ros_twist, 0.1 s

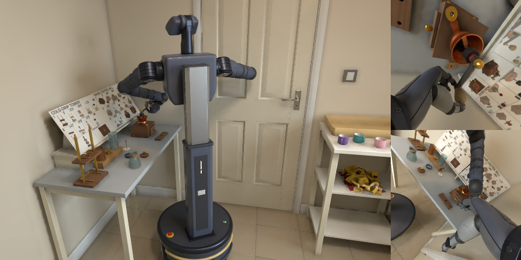R 360 -111 1047, 0 0 -100, 18 98 0, 96, tips 15 -12 123, 21 106 124, 4 106 125, -13 107 122, -28 104 102. L 605 194 950, 87 49 0, 0 0 100, 27, tips 13 -11 125, 16 -62 124, 6 -43 69, -9 -40 61, -21 -40 55. Base. Camera -1470 412 1541, 89 -26 -36, -29 -96 -3

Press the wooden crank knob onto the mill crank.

right_twist: {linear: {x: 0.000, y: 0.000, z: 0.000}, angular: {x: 0.00, y: 0.00, z: 0.00}}
right_gripper: {position: 0.096}
right_thumb: {thumb_x: 0.000, thumb_y: 0.000, thumb_z: 0.000}
right_index: {index_x: 0.000, index_y: 0.000, index_z: 0.000}
right_middle: {middle_x: 0.000, middle_y: 0.000, middle_z: 0.000}
right_ring: {ring_x: 0.000, ring_y: 0.000, ring_z: 0.000}
right_little: {little_x: 0.000, little_y: 0.000, little_z: 0.000}
left_twist: {linear: {x: 0.000, y: 0.000, z: 0.000}, angular: {x: 0.00, y: 0.00, z: 0.00}}
left_gripper: {position: 0.012}
left_thumb: {thumb_x: 0.000, thumb_y: 0.000, thumb_z: 0.000}
left_index: {index_x: 0.000, index_y: 0.000, index_z: 0.000}
left_middle: {middle_x: 0.001, middle_y: -0.001, middle_z: -0.018}
left_ring: {ring_x: 0.000, ring_y: -0.001, ring_z: -0.018}
left_little: {little_x: 0.000, little_y: 0.000, little_z: 0.000}
cmd_vel: {linear: {x: 0.000, y: 0.000}, angular: {z: 0.00}}
